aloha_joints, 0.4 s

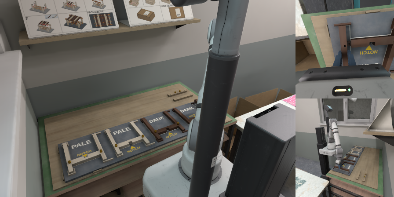R joints 49 38 107 1 35 -46, 400 -393 54, 0 1 -100, 6 100 1, 17. Torso joints 498. Base. Camera -311 446 751, 74 -43 -51, -51 -86 -1
[0.860, 0.666, 1.866, 0.012, 0.610, -0.807, 0.15, 0.498, 0.000, 0.000, 0.000]

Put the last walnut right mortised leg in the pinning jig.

[0.860, 0.670, 1.866, 0.011, 0.605, -0.808, 0.00, 0.498, 0.000, 0.000, 0.000]
